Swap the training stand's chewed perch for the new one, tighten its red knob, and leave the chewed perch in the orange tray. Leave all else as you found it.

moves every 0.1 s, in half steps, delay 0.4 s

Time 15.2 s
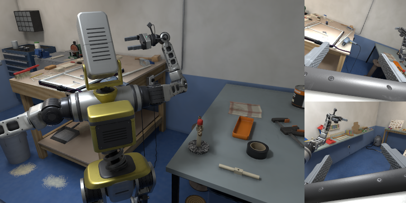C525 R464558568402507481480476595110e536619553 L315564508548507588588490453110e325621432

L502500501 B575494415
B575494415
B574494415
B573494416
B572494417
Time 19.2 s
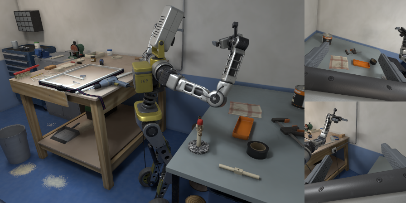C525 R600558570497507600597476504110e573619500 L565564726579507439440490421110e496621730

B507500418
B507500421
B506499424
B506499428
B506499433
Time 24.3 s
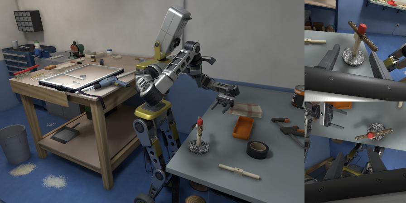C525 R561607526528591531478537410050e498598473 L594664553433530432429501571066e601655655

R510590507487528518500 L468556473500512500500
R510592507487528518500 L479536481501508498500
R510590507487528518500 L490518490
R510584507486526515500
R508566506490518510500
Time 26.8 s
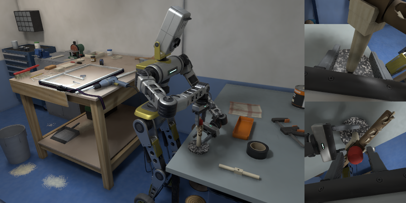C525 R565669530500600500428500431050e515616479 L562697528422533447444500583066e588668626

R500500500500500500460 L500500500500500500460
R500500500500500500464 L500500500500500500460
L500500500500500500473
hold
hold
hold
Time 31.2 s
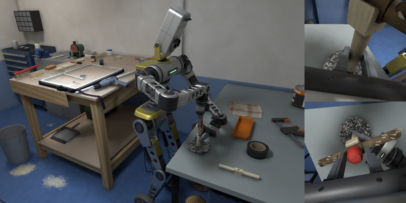C525 R566669530500600499544500590042e516609478 L562697528422533447444500583026e588668626

R500500500500610500500
R500500500500610500500
R500500500500610500500
R500500500500610500500
R500500500500610500500
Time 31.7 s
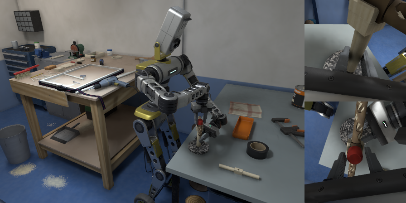C525 R565669530500600500600500499042e515611478 L562697528422533447444500583026e588668627

R500500500500610500500e499502502
R500500500500610500500
R500500500500610500500
R500502500499610502500
R500500500499610502500
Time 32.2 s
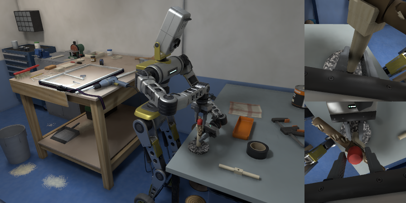C525 R565669530499600500552501415042e515613478 L562697528422533447444500583026e588668626

R500500500500610500500
R500500500498610499500e498502499
R500500500500610500500
R502500501500610500500
R500500500500612500500
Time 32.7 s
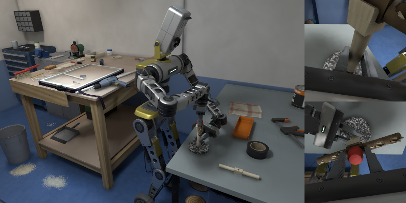C525 R565669530500600501454500411042e514616479 L562697528422533447444500583026e587667626

R499500502500610500500
R500500500500610500500
R500500500500602500500
R500500500500566500500
hold
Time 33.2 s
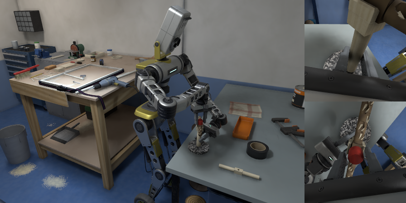C525 R566669530501600500402501483042e514617479 L562697528422533447444500583026e587667626

hold
hold
R500500500500454500460e501490498
R500500500500410500460
R500500500500392500469
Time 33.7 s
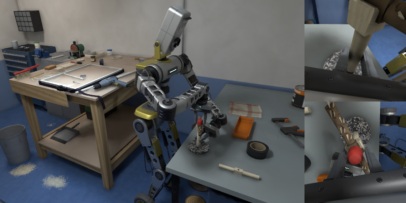C525 R565669530501600500409501541042e514620479 L562697528422533447444500583026e587667626

R500500500500390500500
R500500500500390500500
R501500498500390500500
R501500498500390500500e504486501
R501500498500390500500
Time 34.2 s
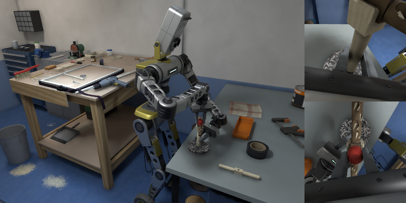C525 R565669530500600500402500480031e514618479 L562697528422533447444500583026e587667626

R500500500500390500500
R500500500500388500500
R500500500500388500500
R502500501500390500500
R502500501500390500500
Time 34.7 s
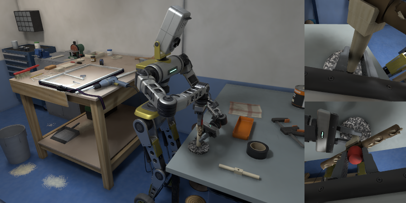C525 R565669530500600501466500406031e515615479 L562697528422533447444500583026e587667626

R502500501500390500500
R500500500500390500500e503486500
R502500501500390500500
R502500501500390500500
R502500501500388500500
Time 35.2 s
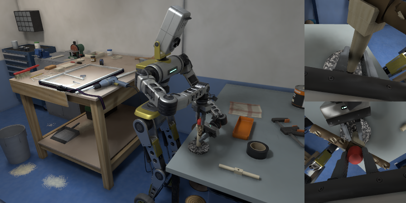C525 R565669530499600500562500422031e515613479 L562697528422533447444500583026e587667626

R502500501500388500500
R500500500501390498500
R500500500501390498500
R500500500500390500500
R500500500500390500500e500490500
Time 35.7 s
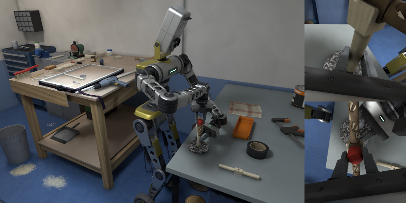C525 R565669530499600499599501512031e516611479 L562697528422533447444500583026e587668626

R500500500500390500500
R500500500500390500500
R500500500500390500500
R500500500500388500500
R500500500500396500500
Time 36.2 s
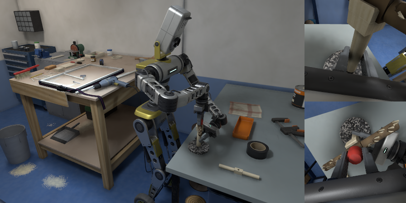C525 R565669530500600499542500591031e515609478 L562697528422533447444500583026e587667626

R500500500500436500500
R500500500500476500500
hold
hold
R500500500500546500511
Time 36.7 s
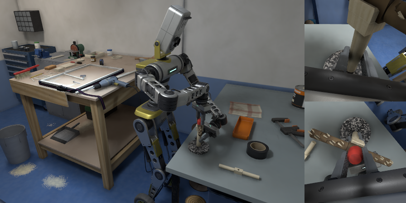C525 R565669530501600500449500586031e515608478 L562697528422533447444500583026e587667626

R500500500500590500500
R500500500500608500500e502502501
R500500500500610500500
R500500500500610500500
R500500500500610500500
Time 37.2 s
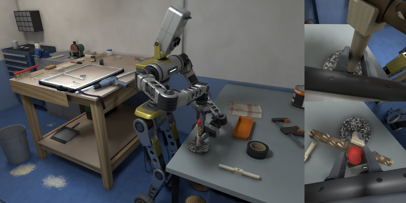C525 R565669530501600500466500594042e515608478 L562697528422533447444500583026e587667626

R500500500500610500500e502502501
R500500500500610500500
R500500500500610500500
R500500500500610500500
R500500500500610500500
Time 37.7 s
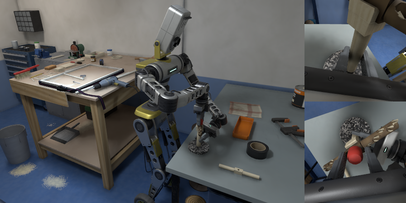C525 R565669530500600499561500579042e515610478 L562697528422533447444500583026e587667626

R500500500500610500500e500504500
R500500500500612500500
R500500500500612500500
R500500500500610500500
R500500500500610500500
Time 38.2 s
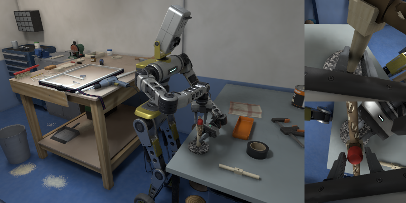C525 R565669530499600500599500489042e515611479 L562697528422533447444500583026e587667626

R500500500498610499500e498502499
R500500500500610500500
R500500500500610500500
R500500500500610500500
R500500500500610500500
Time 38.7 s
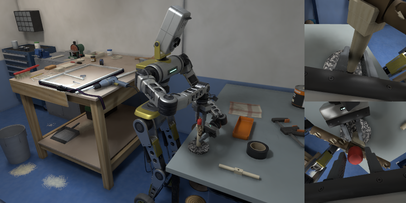C525 R565669530499600500542501409042e515613479 L562697528422533447444500583026e587667626

R500500500500610500500
R500500500500610500500e498500499
R500500500500610500500
R500500500499610502500
R500500500499610502500
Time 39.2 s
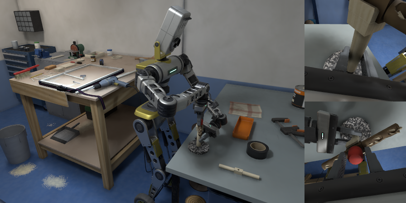C525 R565669530500600501437501422042e514616479 L562697528422533447444500583026e588668626

R502500501500610500500
R500500500500602500500
R500500500500564500500
R500500500500524500500
hold
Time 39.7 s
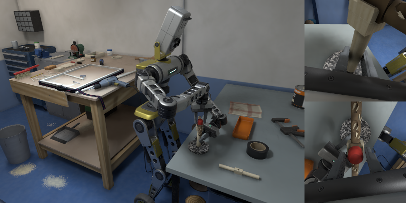C525 R566669530500600500401500513042e515618479 L562697528422533447444500583026e588668626

hold
R500500500500454500460
R500500500500410500460
R500500500500392500460
R500500500500390500500
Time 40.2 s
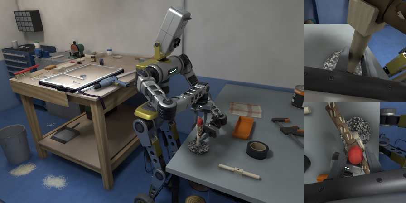C525 R565669530500600500409500541042e514618479 L562697528422533447444500583026e588668626

R500500500500388500500e501486498
R500500500500390500500
R500500500500390500500
R500500500500390500500
R500500500500390500500
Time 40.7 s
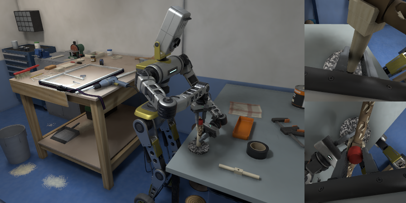C525 R565669530500600500408500460031e515617479 L562697528422533447444500583026e588668626

R500500500500390500500
R500500500500388500500
R500500500500388500500
R500500500500390500500e501484498
R500500500500390500500
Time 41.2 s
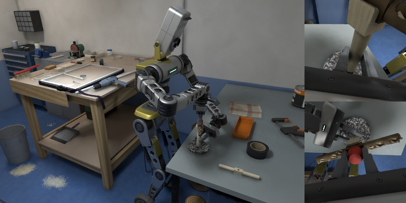C525 R565669530500600500486500401031e515615479 L562697528422533447444500583026e588668626

R500500500500390500500
R500500500500390500500
R500500500500390500500
R500500500500390500500
R500500500500388500500
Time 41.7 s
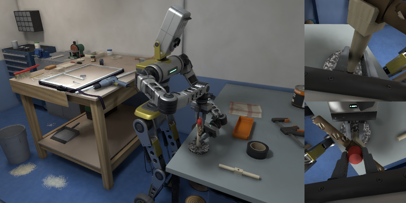C525 R565669530500600500583500444031e515611478 L562697528422533447444500583026e588668626

R500500500500388500500
R500500500500390500500
R500500500500390500500
R500500500500390500500e502490501
R500500500500390500500
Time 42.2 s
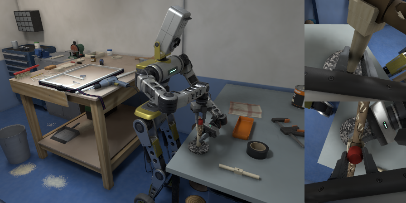C525 R565668530500600500595500533031e515611478 L562697528422533447444500583026e588668626

R500500500500390500500
R500500500500390500500
R500500500500390500500
R500500500500396500500
R500500500500434500500
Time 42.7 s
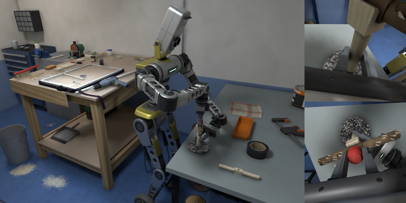C525 R565668530500600500522500597031e515609478 L562697528422533447444500583026e587667626

R500500500500476500500
hold
hold
R500500500500544500511
R500500500500590500500
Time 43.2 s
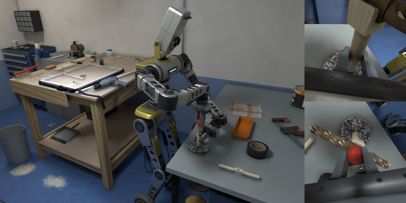C525 R565668530500600500446500584031e515608478 L562697528422533447444500583026e587667626

R500500500500610500500
R500500500500610500500
R500500500500610500500
R500500500500610500500
R500500500500610500500
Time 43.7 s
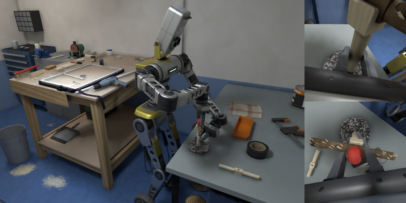C525 R565668530500600500495500600042e515609478 L562697528422533447444500583026e587667626

R500500500500610500500e502500501
R500500500500610500500
R500500500500610500500
R500500500500610500500
R500500500500610500500
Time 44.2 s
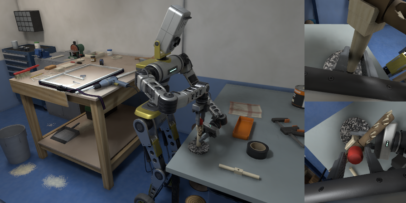C525 R565668530500600500582500557042e515611478 L562697528422533447444500583026e587667626

R500500500500610500500
R500500500500610500500
R500502500500610500500
R500502500500610500500
R500500500500612500500e498500499
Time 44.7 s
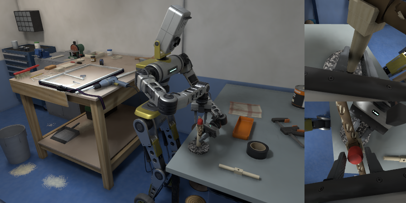C525 R565668530500600500595500470042e515613479 L562697528422533447444500583026e587667626

R500500500500612500500
R500500500500610500500
R500498500500610500500
R500500500500610500500
R500500500500610500500
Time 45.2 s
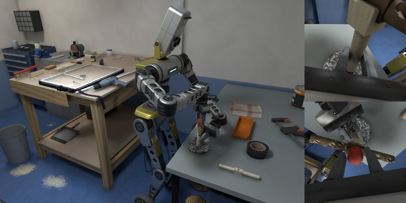C525 R565669530500600500523500403042e515615479 L562697528422533447444500583026e587667626

R500500500500610500500
R500500500500610500500
R502500501500610500500
R500500500500610500500
R500500500500610500500
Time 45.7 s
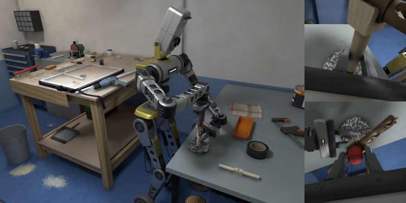C525 R565668530500600501423501437042e514618479 L562697528422533447444500583026e587667626

R500500500500602500500
R500500500502564501500e500504503
R500500500502524501500
hold
hold
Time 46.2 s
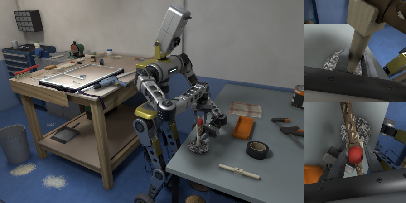C525 R565668530501600500402501522042e514621480 L562697528422533447444500583026e587667626

R500500500500454500460
R500500500500410500460
R501500498498392499463
R501500498498390499500
R501498498500390500500
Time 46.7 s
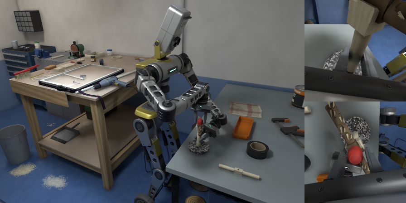C525 R565668530500600501407500537042e514621480 L562697528422533447444500583026e587666626

R501498498500390500500e502482497
R500498500500390500500
R500498500500390500500
R500498500500390500500
R500498500500390500500
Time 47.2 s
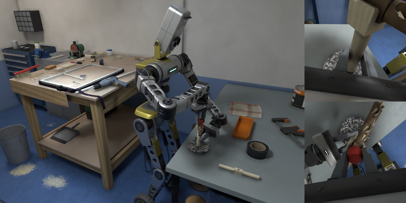C525 R565668530500600501418500442031e514619479 L562697528422533447444500583026e587666626

R500498500500390500500
R502498501500390500500
R502498501500390500500
R502498501500390500500
R500498500500390500500
